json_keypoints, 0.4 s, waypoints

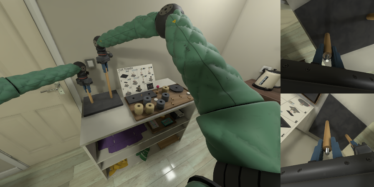R 964 -52 1173, 0 0 -100, -79 62 0, 21. L 951 128 1018, 0 0 -100, -55 -84 0, 20. Base. Head -22 34. Camera 151 -32 1467, 76 -31 -57, -38 -93 1
{"right": {"points": [963.2, -52.4, 1293.0, 979.6, -64.6, 1173.0, 947.6, -39.4, 1173.0]}, "left": {"points": [950.9, 127.4, 1137.6, 939.7, 110.7, 1017.5, 961.8, 144.6, 1017.6]}, "base": [0.0, 0.0, 0.000], "head": [-0.388, 0.595]}

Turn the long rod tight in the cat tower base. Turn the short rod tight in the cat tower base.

{"right": {"points": [963.2, -51.8, 1293.7, 985.4, -68.4, 1173.7, 941.4, -34.3, 1173.7]}, "left": {"points": [949.8, 128.2, 1138.1, 935.8, 107.2, 1018.1, 963.2, 149.5, 1018.1]}, "base": [0.0, 0.1, 0.000], "head": [-0.386, 0.595]}
